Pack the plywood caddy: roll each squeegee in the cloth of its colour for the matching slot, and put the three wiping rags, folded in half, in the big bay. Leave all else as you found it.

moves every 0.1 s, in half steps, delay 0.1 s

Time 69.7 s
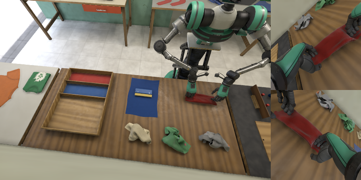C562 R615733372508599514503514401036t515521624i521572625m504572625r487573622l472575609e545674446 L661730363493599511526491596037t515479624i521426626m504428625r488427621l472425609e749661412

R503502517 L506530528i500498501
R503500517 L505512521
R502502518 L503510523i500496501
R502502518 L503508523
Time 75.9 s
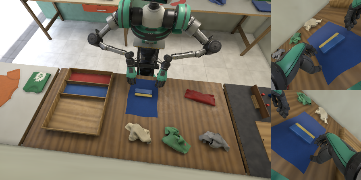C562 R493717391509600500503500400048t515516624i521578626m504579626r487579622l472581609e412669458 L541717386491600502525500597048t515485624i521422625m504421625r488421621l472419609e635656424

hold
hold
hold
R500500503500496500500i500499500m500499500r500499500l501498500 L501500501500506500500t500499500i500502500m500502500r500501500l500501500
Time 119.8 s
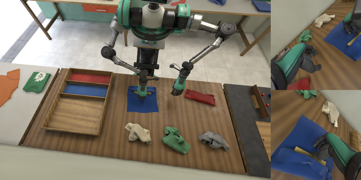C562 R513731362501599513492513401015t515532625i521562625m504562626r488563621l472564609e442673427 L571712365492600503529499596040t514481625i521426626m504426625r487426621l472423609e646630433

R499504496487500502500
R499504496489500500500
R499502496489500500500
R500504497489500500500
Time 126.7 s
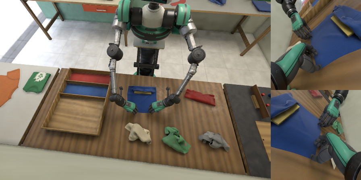C562 R487734332501600493599498485040t515519624i521574625m504574626r488575622l472576609e458659413 L535736334498600493600503507040t514481625i521426626m504426625r487425621l472423609e601655400

R503504500t500505500i500495500 L494502500i500507500m500505500
R506504500t500506500i500495500m500494500r500495500l500495500 Lt501494500i500507500m500505500r500504500l500505500
R508506500t500507500i500495500m500494500r500495500l500495500 L494502500t500495500i500507500m500505500r500504500l500505500
R508504500t500506500i500495500m500494500r500495500l500495500 L493502502t500494500i500507500m500505500r500504500l500505500
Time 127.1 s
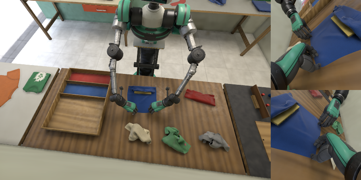C562 R488734331500600493599499485030t514522625i521567625m504566626r488568622l472570609e459659413 L535736334498600493600503507027t515476625i521435626m504433625r487431621l472430609e600655400

R507504501t501507500i500495500m500494500r500495500l500495500 L492502500t500494500i500507500m500505500r500504500l500505500
R507506501t501508499i500495500m500494499r500495500l500495500 L492502500t501494500i500507500m500505500r500504500l500506500
R507506501t501507500i500495500m500494500r500495500l500495500 L492502500t501494499i500507499m500505500r500504500l500506500
R508506500t501507499i500495500m500494500r500495500l500494500 L493502502t501493499i500507499m500505500r500504500l501506500
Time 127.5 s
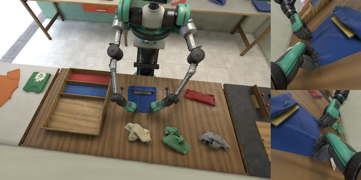C562 R489734331500600493599499485017t514528625i521561626m504559625r488562622l472564609e459659413 L533736334498600493600503507014t515470625i521444626m504439625r487436621l472437609e599655400

R508504500t501507500i500495500m500495500r500495500l500495500 L494502500t500494500i500506500m500505500r500504500l501506500
R510504501t501508500i500494500m500494500r500495500l501494500 L494502500i500505500m500505500r500504500l500506500
R507504501t501506500i500494500m500494500r500495500l501494500 L493500499t500496500i500506499m500505500r500504500l500506500
R506506503t500507500i500494500m500494500r500495500l500494500 L492502500t500493500m500505500r500504500l500506500
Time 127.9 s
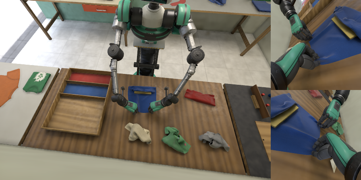C562 R491734331500600493599499485004t514534625i521555626m504552626r488556622l473557609e459659412 L532736334498600493600503507003t515465625i521450625m504445625r487440621l472444609e599655400

R507506501t501508499i500494499m500495499r500495500l500495500 Lm500505500r500504500l500506500
R507506501t501508499i500494498r500495500l500495500 L494502500t500492499m500506500r500504500l500505500e497494497
R508506500t501509499i500495499r500495500l500496500 L494502500t501490499m500506500r500505500
Rt501509497i500497499r500496500 Li500501500m500503500r500505500
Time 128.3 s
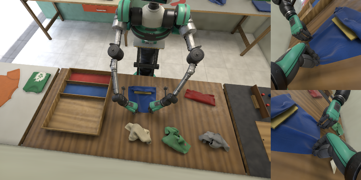C562 R492734331500600493599499485000t514538626i521549625m504548625r488550622l472550610e460659412 L531736334498600493600503507000t514464626i521450625m504450626r487445621l472450610e598654399

Rt503521492i499492497m501495498 Lt502482494i499508497m501504497r500508500
Rt504531485i498485493m501491495 Lt504470487i498516493m501508495
Rt505532484i498483492m501490495 Lt505461480i497521490m501511493
Lt506462481m501511494
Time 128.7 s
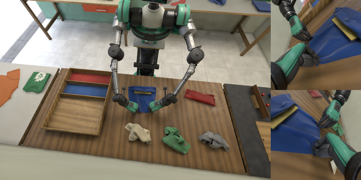C562 R492735331501600493599498485000t513545623i522549625m503547625r488547622l472549609e460659412 L530736334498600493600503507000t513460625i522451625m503450626r487453621l472451610e598654399

Rt506528485
Lt506464482i497518491
hold
hold
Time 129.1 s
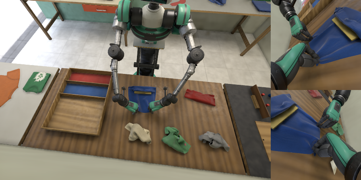C562 R492735331501600493599498485000t513546623i521549625m503548626r488547622l472549609e460659412 L530736334498600493600503507000t513459625i521451625m507448627r487453621l472451610e598654399

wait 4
R497502503t505522489i499487494m501494496r499503500l499503500 Li498519491
R494502503t503499498i500505500m500510501r499514501l498512502
R493502502t502477502i500522501m500525501r499525501l499524501
R494502500501500499500t501468503i497530502m500528501r499526501l501525500
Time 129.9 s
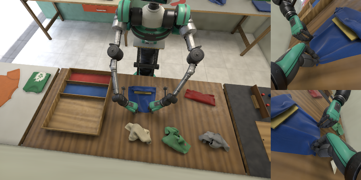C562 R491735332501600493599498485000t513546621i523552625m503556626r486560623l470561611e459660413 L530736334498600493600503507000t513460625i521452625m508449627r487453621l472451610e598654399

R494502500i499524501m501519500r501516499
R494504500t500485500i497521498m502514498r501508499
R492504500t500490500i497514498m501505499r501503499l501504499
R490504502t500491500i499505499m500502499
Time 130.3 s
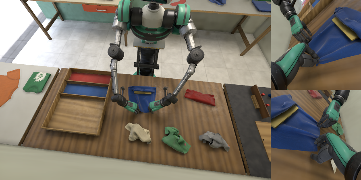C562 R490734332501600494599498486045t515520624i520582624m504579625r487577622l472578610e460659412 L530736334497600493600503507000t513460625i521452625m508448627r487453621l472451610e598654399

R490502502503500500500t500492500i501496501m500498500
R490502502t500494500
R493502502
R493502502i500498500
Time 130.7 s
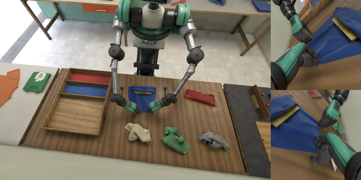C562 R489735332501600495599498486048t515515624i521578625m504577625r487578622l472580609e461659412 L530736334497600493600503507000t513460625i521452625m508449627r487453621l472451610e598654399

R493502502t500497501e506496500
R492502500501502499500e511494497
R492502500t501498501e511496497
R493504502501500499500e510498498
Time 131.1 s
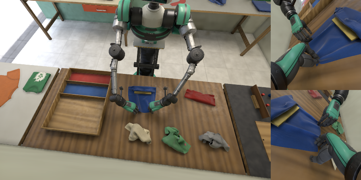C562 R488734332502600495599498485048t515515624i521577625m504577625r487578622l472580609e462658412 L530736334497600493600503507000t513460625i521452625m508449627r487453621l472451610e598654399

R492504503e514498497
R490504502t501498500e514498497
Re510500498
R496504501t500498500
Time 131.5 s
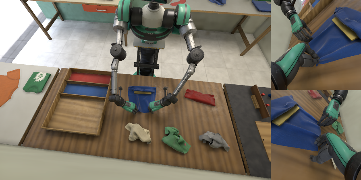C562 R487734332502600496599497485046t515516624i521577625m504577625r487578622l472580609e465657411 L530736334497600493600503507000t513460625i521452625m508448627r487453621l472451610e598654399

hold
hold
hold
hold
Rt500497501
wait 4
R497498500t500503500i500497500m500497500r500496500l500496500e479504505
R499494501t500505499i500496500m500496500r500495500l500495500e458506506
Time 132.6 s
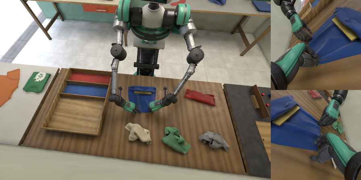C562 R487734332502600496599498485046t515516625i521577625m504577625r487578622l472579609e464657411 L530736334497600493600503507000t513460625i521452625m508448627r487453621l472451610e598654399

R501488501i500496500m500496500e453506508
R506488503501502499500t500504499i500499500m500500501e465504508
R513490501503506500500t501512498i500495499m500498500
R520496500503510500500t500501500i500499500m500499500 L500502500
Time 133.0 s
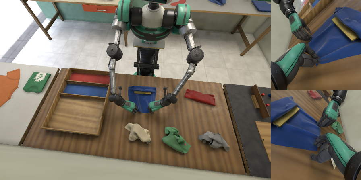C562 R487732333502600497599497484037t515522624i521574625m504574625r487573622l472575609e456658413 L530736334498600493600503507000t513460625i521452625m508448627r487453621l472451610e598654399

R524498498503512500500t500509499i500494500m500496499
R523500500503512500500t499494501i500501501m500499500
R521500501503512500500
R517502500503510500500
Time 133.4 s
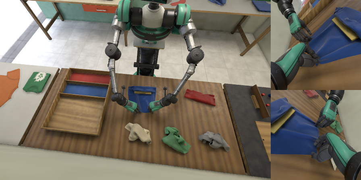C562 R492732332502600499597498476029t515526624i521570625m504571625r487573622l472575609e454659414 L530736334498600493600503507000t513460625i521452625m508448627r487453621l472451610e598654399

R510508498501508501500
R504512499
R500514500
R500512500
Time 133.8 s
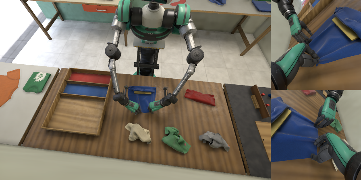C562 R493734332501600500596499472035t515522624i521572626m504571625r487573622l472575609e455660414 L530736334498600493600503507000t513460625i521452625m508448627r487453621l472451610e598654399

hold
hold
hold
R496506501t501502500i500497500m500498500r500497500l500497500
R493506502t500505500i500494500m500495500r500495500l500495500
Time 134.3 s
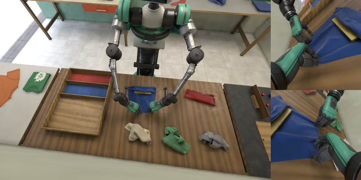C562 R494734332501600499596499472035t515521624i521572626m504571625r487573622l472575609e456660414 L530736334498600493600503507000t513460625i521452625m508448627r487453621l472451610e598654399

R493504502r500495500l500495500
R493504502i500494500m500495500r500495500l500495500
R494506503t500503500i500494500m500495500r500495500l500495500
R493504504t500503500i500494500m500495500r500494500l500495500
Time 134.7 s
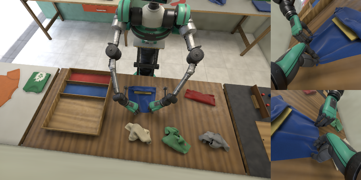C562 R492734332501600499596499472025t515526624i521565626m504566625r487566622l472568609e455660414 L530736334498600493600503507000t513460625i521452625m508448627r487453621l472451610e598654399

R492504503t500503500i500494499m500495500r500494500l500495500
R492504503t500503500i500494499m500495500r500494500l500495500
R492504503t500503500i500494500m500495500r500494500l500495500
R492504503t500503500m500495500r500494500l500494500
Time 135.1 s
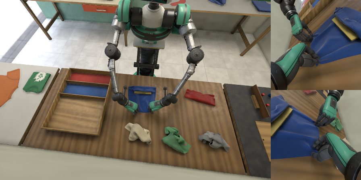C562 R491734333501600499596499472013t515530624i521558625m504559625r487559622l472562609e453660414 L530736334498600493600503507000t513460625i521452625m508448627r487453621l472451610e598654399

R492504503t500503501i500496500m500495500r500494500l500494500
R493504502i500494500m500495500r500494500l501494500
Rt500503501m500495500r500494500l501494500
Rt500504500i500493499m500495500r500494500l500494500
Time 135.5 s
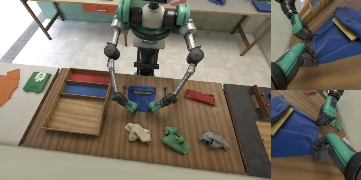C562 R490734333501600499596499472004t515534624i521553626m504553625r487552622l472555609e452660415 L530736334498600493600503507000t513460625i521452625m508448627r487453621l472451610e598654399

Rt500505500i500494498m500495500l500495500
Rt500506500m500495500
Rt500507498i499495498m500498499
Rt502521492i498488495m500494496
